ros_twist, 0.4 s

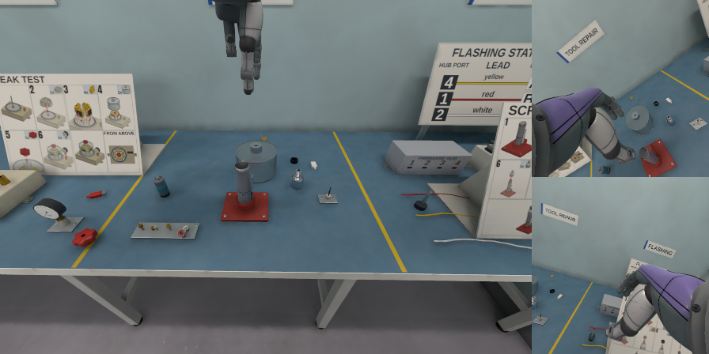R 434 -438 346, 35 25 -90, 93 -19 31, 63, tips 15 7 124, 24 83 125, 6 86 125, -10 40 66. L 564 27 328, 0 0 -100, -100 0 0, 62, tips 15 -7 124, 24 -83 125, 6 -86 125, -10 -40 67. Base. Head 0 40. Camera 203 0 417, 77 0 -64, 0 -100 0

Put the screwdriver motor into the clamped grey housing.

right_twist: {linear: {x: 0.049, y: 0.007, z: -0.026}, angular: {x: 0.46, y: -0.73, z: -0.33}}
right_gripper: {position: 0.050}
right_thumb: {thumb_x: 0.000, thumb_y: 0.008, thumb_z: 0.000}
right_index: {index_x: 0.000, index_y: -0.008, index_z: 0.000}
right_middle: {middle_x: 0.000, middle_y: -0.005, middle_z: 0.000}
right_ring: {ring_x: 0.000, ring_y: 0.001, ring_z: -0.003}
left_twist: {linear: {x: 0.039, y: 0.178, z: -0.139}, angular: {x: 0.00, y: 0.00, z: -0.01}}
left_gripper: {position: 0.051}
left_thumb: {thumb_x: -0.001, thumb_y: -0.010, thumb_z: -0.001}
left_index: {index_x: 0.000, index_y: 0.007, index_z: 0.000}
left_middle: {middle_x: 0.000, middle_y: 0.008, middle_z: -0.001}
left_ring: {ring_x: 0.000, ring_y: -0.001, ring_z: -0.003}
cmd_vel: {linear: {x: 0.000, y: 0.000}, angular: {z: 0.000}}
head: {pan: 0.00, tilt: 0.00}
